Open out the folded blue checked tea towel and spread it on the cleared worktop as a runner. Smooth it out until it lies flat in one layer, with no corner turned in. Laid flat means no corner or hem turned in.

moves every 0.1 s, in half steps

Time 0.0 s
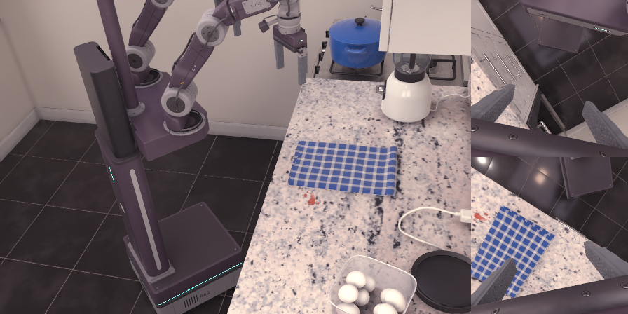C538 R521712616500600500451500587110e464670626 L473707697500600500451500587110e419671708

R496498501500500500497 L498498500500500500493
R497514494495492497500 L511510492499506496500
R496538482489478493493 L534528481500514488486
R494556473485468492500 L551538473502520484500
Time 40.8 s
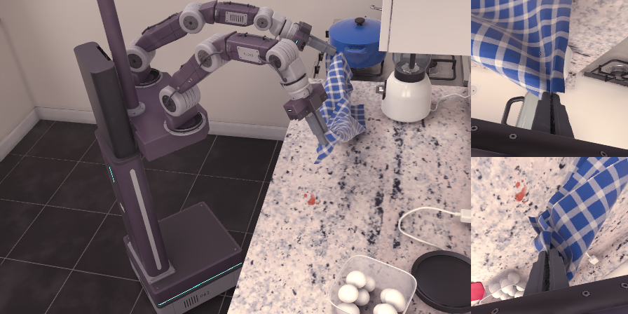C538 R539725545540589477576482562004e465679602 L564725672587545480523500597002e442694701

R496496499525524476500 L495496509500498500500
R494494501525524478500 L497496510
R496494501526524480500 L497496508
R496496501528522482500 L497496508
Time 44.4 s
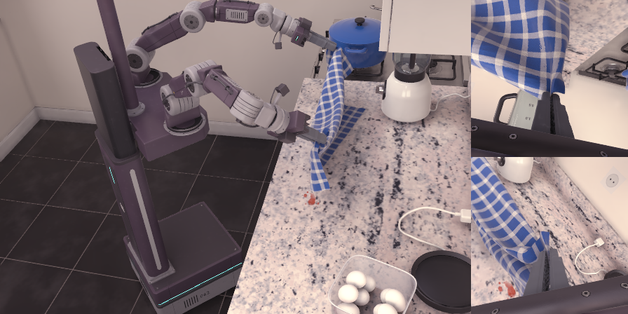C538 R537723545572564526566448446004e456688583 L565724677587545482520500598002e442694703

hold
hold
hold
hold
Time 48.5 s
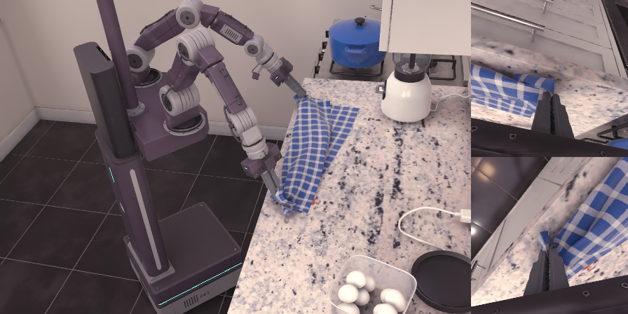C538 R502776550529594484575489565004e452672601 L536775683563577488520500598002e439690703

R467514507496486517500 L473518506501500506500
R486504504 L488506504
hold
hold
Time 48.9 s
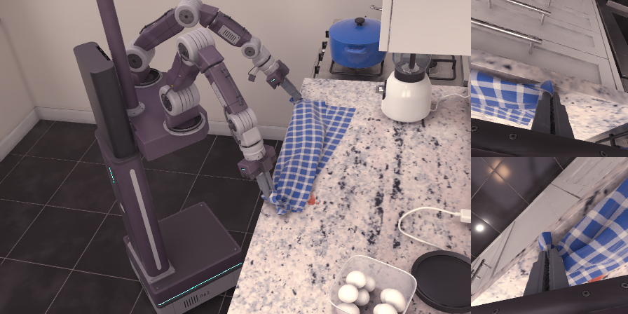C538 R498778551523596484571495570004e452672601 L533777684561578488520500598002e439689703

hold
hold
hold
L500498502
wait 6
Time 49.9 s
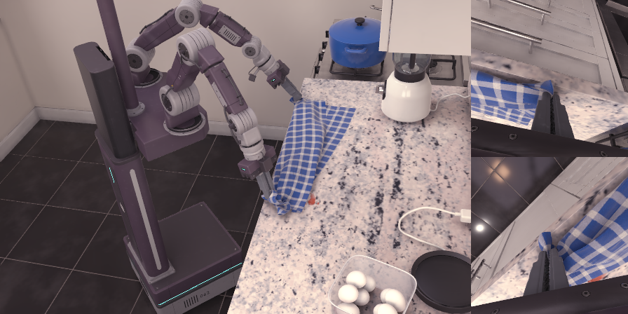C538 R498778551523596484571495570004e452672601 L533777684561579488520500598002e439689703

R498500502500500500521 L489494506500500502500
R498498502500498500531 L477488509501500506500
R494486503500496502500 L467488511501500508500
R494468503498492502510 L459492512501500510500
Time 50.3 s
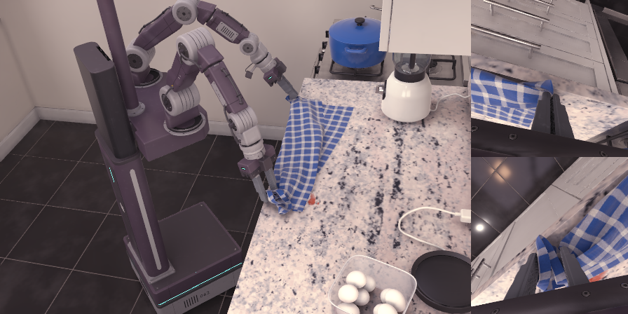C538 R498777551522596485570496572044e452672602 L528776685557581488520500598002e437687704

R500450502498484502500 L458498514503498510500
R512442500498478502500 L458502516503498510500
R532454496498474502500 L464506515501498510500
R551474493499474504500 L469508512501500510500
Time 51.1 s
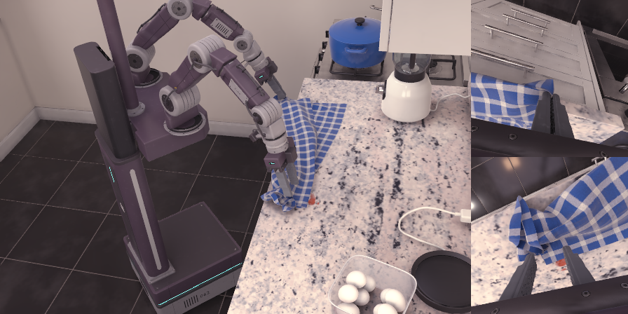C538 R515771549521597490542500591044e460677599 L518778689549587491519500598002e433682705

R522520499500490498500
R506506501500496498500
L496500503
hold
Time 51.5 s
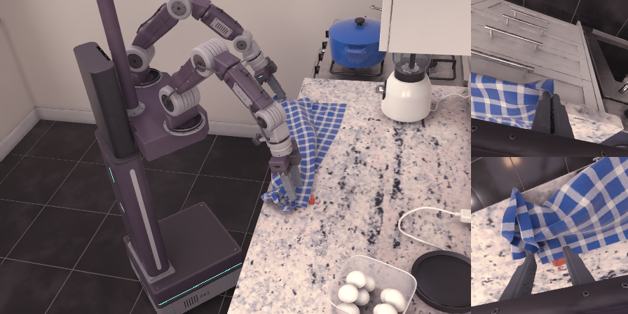C538 R517773548522597490540500592044e462680597 L518778689549587491519500598002e433682705

hold
R498498500
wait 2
L523462493499500496500
L548426483499500490500
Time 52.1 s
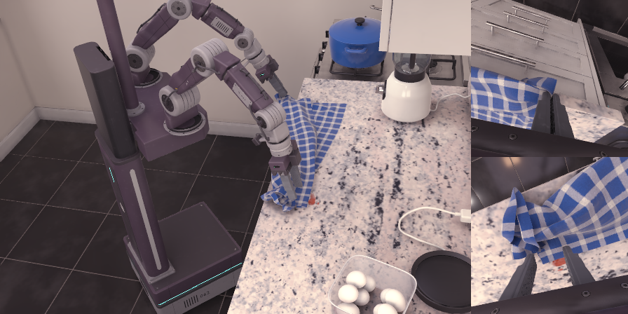C538 R517773548522597490540500592044e462680597 L521773688551586490519500598002e433682705

L564410479496500486500
L565414477496502486500
L567416476496502484500
L571418476498502482500
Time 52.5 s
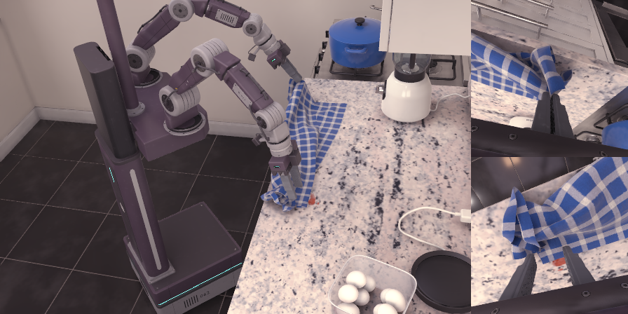C538 R517773548522597490540500592044e462680597 L535755683559580488520500598002e434684704

L575420475498502482500
L577424475495502478500
L583436474492502473500
L587448474491502467500
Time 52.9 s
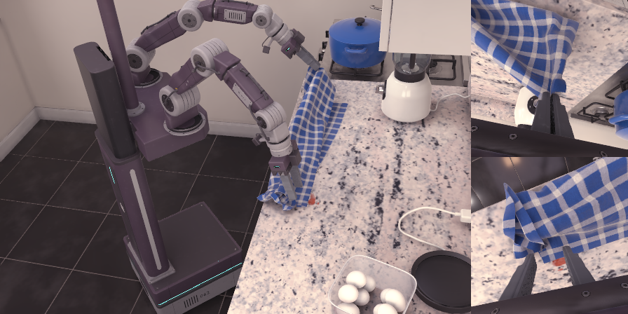C538 R517773548522597490540500592044e462680597 L552741677570570484522500598002e441692702

L579462475493500463500
L566472479493500463500
L539482489494500475500
hold
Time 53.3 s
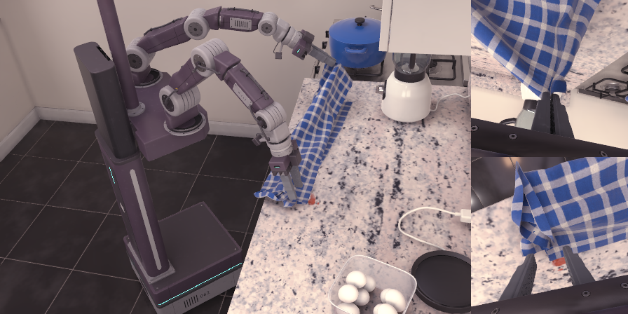C538 R517773548522597490540500592044e462680597 L564737673582554482522500598002e445700700

hold
hold
L498498500500500498500
L498498500
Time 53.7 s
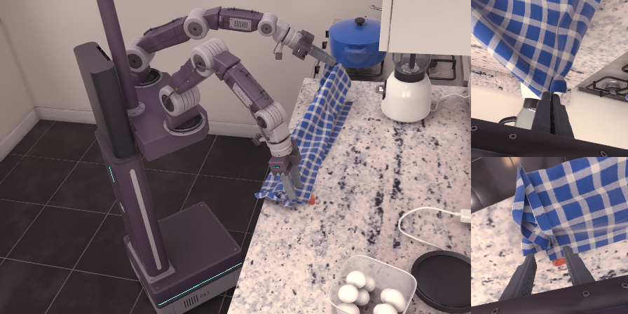C538 R517773548522597490540500592044e462680597 L564737673583553482522500598002e445700700

hold
hold
hold
hold
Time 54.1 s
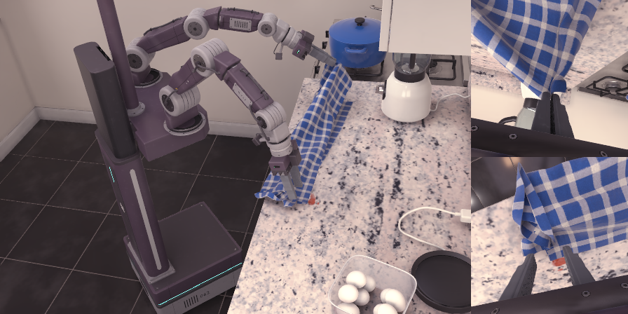C538 R517773548522597490540500592044e462680597 L564737673583553482522500598002e445700700

L496498503
hold
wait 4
L486534504499500504500
L475568508502502512500
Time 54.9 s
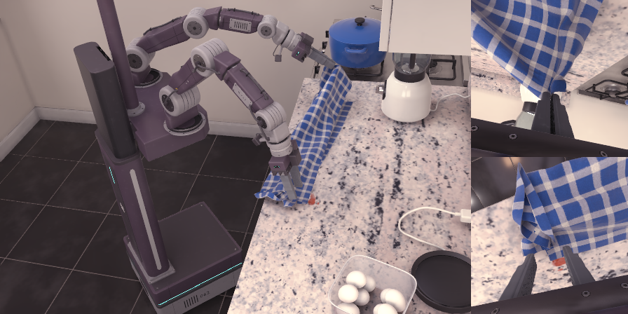C538 R517773548522597490540500592044e462680597 L562742674581555482522500598002e445699701

L460568514503500522500
L448548517506500529500
L434542521507500533500
L426548522508500531500
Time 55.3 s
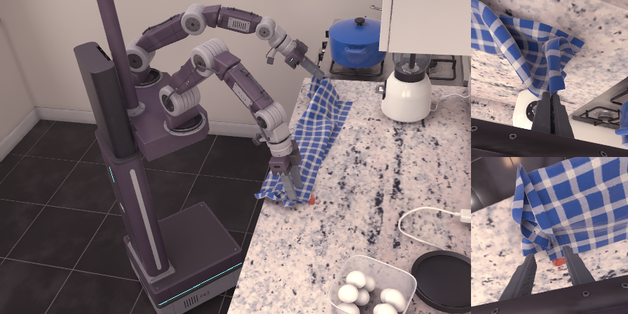C538 R517773548522597490540500592044e462680597 L552753677569571484522501598002e443696702

L423552525506498527500
L421554525505498522500
L423556525504498518500
L423558525504498518500
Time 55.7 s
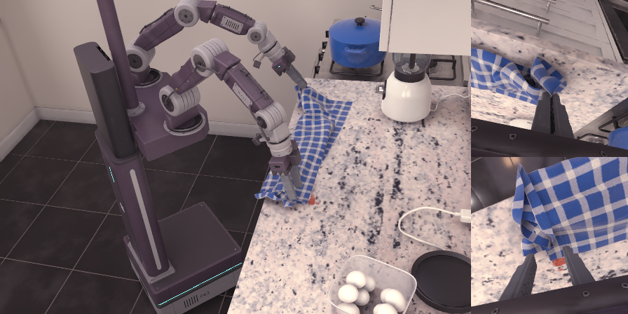C538 R517773548522597490540500592044e462680597 L536765682558580487521500598002e438689703

L425558525502498516500
L426554522502498514500
L434546521502500512500
L444538518504500512524
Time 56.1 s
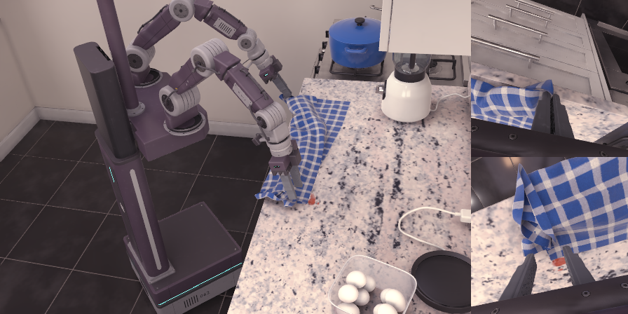C538 R517773548522597490540500592044e462680597 L522776687551585489520501598002e435684704

L465522513
L485506506500500502540
L494484503
L494466501499500496500
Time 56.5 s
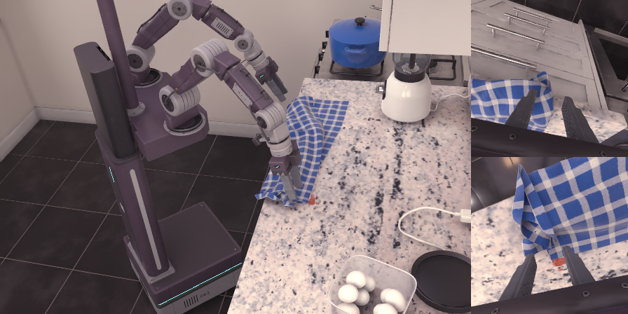C538 R517773548522597490540500592044e462680597 L519776688550586490520500598042e433682705

L505450495499500492500
L522444487496502488500
L549450473496504486500
L569466462496504484500
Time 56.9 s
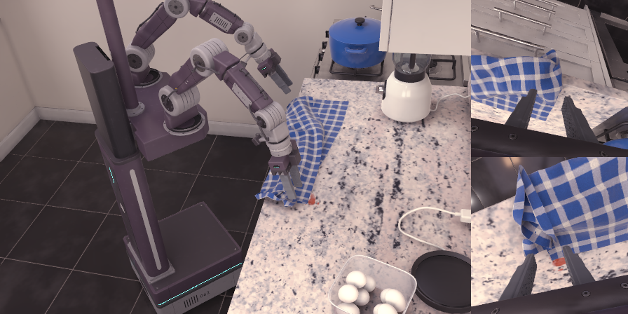C538 R517773548522597490540500592044e462680597 L526765684557581487522501598042e431680705

L581488456496504484500
L584506454496504482500
L584518452496504482500
L580524454496504482500
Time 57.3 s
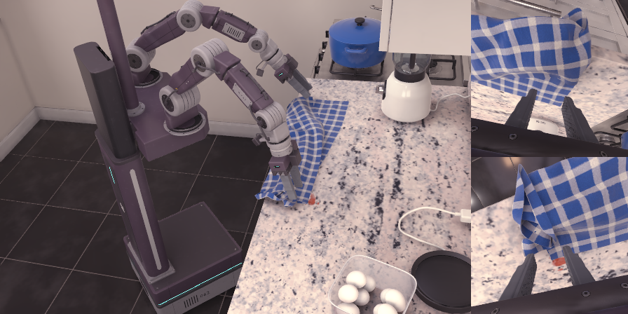C538 R517773548522597490540500592044e462680597 L544767674564575483524501597042e440692700

L550516471
L519506489499502494500
L500498500
hold
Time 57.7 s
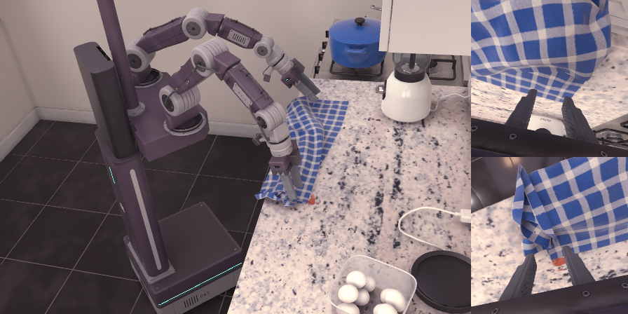C538 R517773548522597490540500592044e462680597 L548769671567572482525500597042e444699699

hold
R490498483500500500475 L530504498497500492500
R481500466500500500462 L562512495496498484500
R479504465 L574520494495498478500
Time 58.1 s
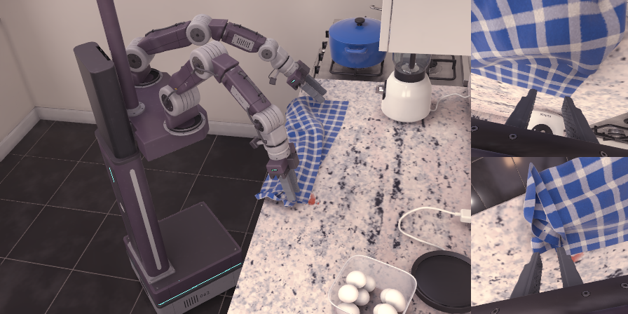C538 R515773544522597490540500592011e461681595 L556771670572567481525500597042e447705698

R481508476500502500474 L568524493494498475500
R484512488 L552526497494498475500
R487516496500500500500 L532524500495500478500
L514514500496500486500
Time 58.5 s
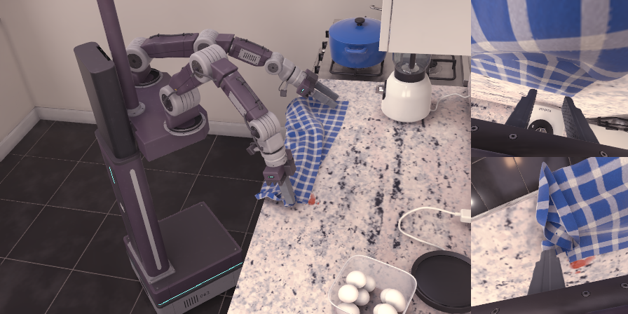C538 R513776541522597491540500592000e461682593 L566776669581555480524500597042e451720698

R496502501 L504504499
hold
hold
hold
R498506502 L496504503
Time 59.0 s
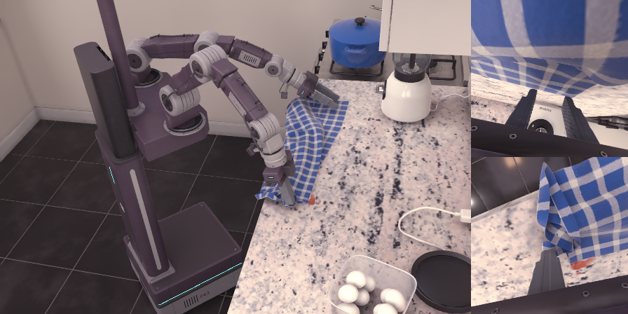C538 R513776541522597490540500592000e461682593 L567776669582554480524500597042e452721698

R498518502 L496512503
R498526500 L496516503500500502500
R498522500 L498514502
R496514503 L498510502
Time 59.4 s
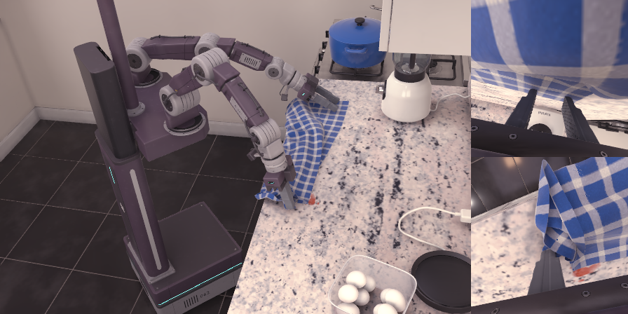C538 R513781541522597490540500592000e462684592 L567779669581554480524500597042e452723698

L496510503
L496512503
R500502500
R504502499 L496510503500500502490
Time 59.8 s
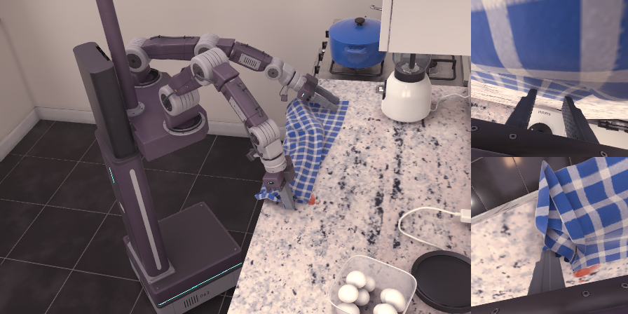C538 R512781541522597490540500592000e462684591 L567779669582553480524500597042e452724698

R512504496 L496510503500500502490
R519504493 L496510503501500504490
R525502490 L496510503501500504492
R531502490 L496510503500500502490
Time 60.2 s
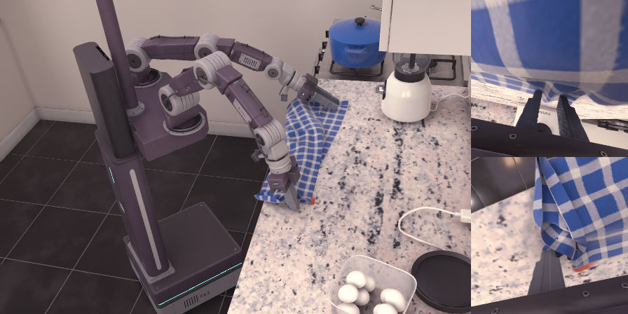C538 R516781539522597491540500592000e464687590 L567779669582554480524500597023e452724698

R533504487 L496510501500500502493
R533504489 L496510501501500504490
R533504489
R535504487 L498510502500500502494
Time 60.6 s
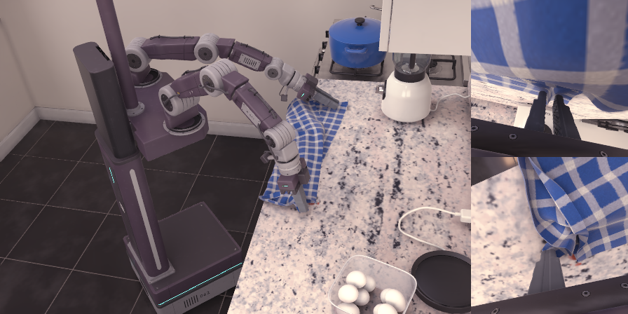C538 R523781537522597491540500592000e468692588 L567779669582554480524500597005e452724698

R533502487 L498510502500500502494
R529502490
R525504492
R518504496
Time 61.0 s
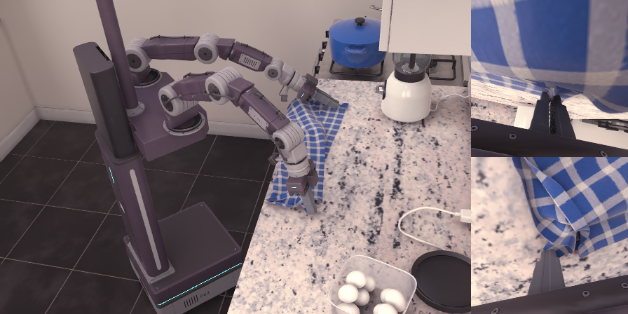C538 R528781535522597491540500592000e471698587 L567779669582553480524500597005e452724698

R510504497
hold
hold
hold
R498484500498500500510 L496508503
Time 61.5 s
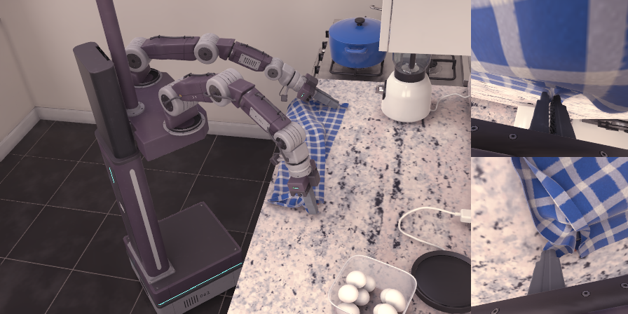C538 R529781534522597491540500592000e472699586 L567779669582553480524500597005e452724698

R496464501498498500526
R491448507501488504500 L497508505500500502495
R484448514501478506529
R475464522501484504500
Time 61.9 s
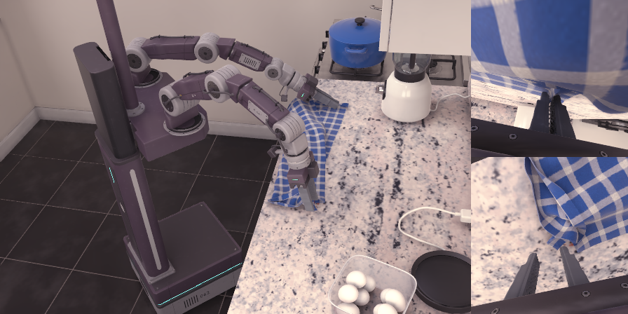C538 R527773535521598492533501594035e470696587 L567779669582553480524500597002e452723698

R469484527500494502500
R476494519
hold
hold
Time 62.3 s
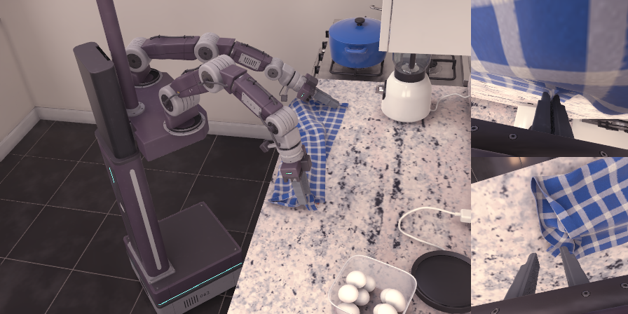C538 R523771539520598493530501595035e467690590 L567779669582553480524500597002e452723698

R500500502
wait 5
R500500502
hold
hold
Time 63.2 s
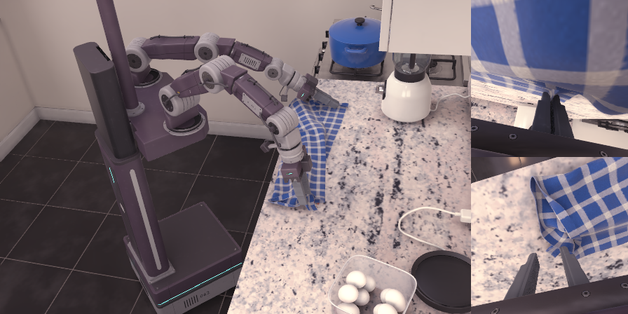C538 R523771539520598493530501595035e468690590 L567779669582553480524500597002e452723698

hold
R499498506497486505497
R497498510495472507496
R497500510493466509500
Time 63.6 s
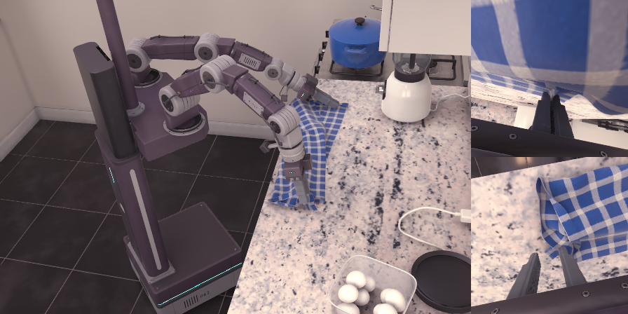C538 R523771540518598493518504598031e468690590 L567779669582553480524500597002e452723698

R497500510493466509500
R499500510493466507500
R499500510493464507496
R499500510495464509500
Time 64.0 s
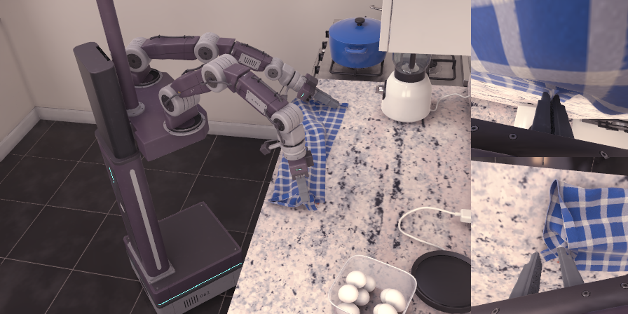C538 R523771542514599492492509599027e469690592 L567779669582553480524500597002e452723698

R499502508495466509500
R501502508495466507500
R501502510497466506497
R501506510497464506500
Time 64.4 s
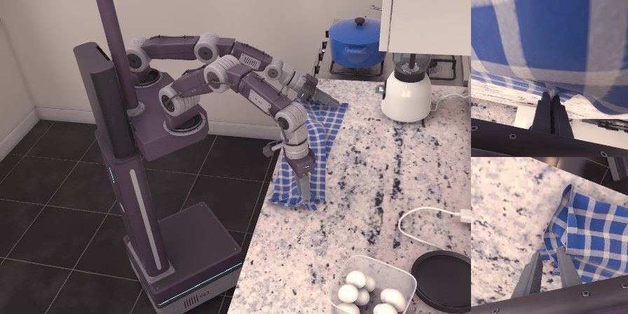C538 R523772543511599493467511594024e471691592 L567779669582553480524500597002e452723698

R503510508497464506500
R505512505497466506500
R505514505499468506500
R503520506501480504500
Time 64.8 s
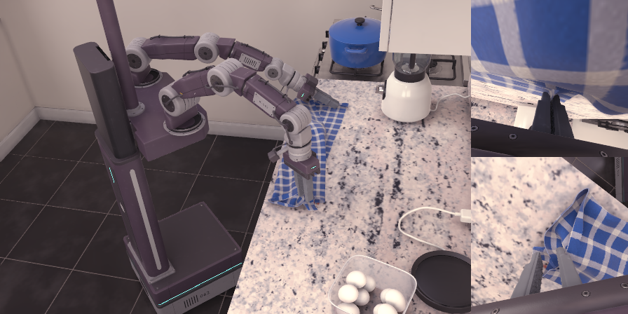C538 R524775544508599493445510583024e473694592 L567779669582553480524500597002e452723698

R503526504500492502500
R500526502
R498518502
R498510502
